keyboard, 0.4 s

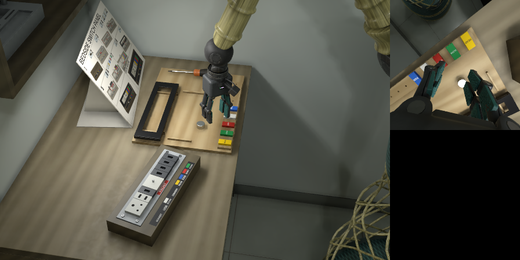R 70 999 1243, -1 100 -1, -88 -1 -47, 53. Base. Camera 1868, 0 65 76, 100 0 0

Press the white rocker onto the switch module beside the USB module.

> d44 f1 w45 e31
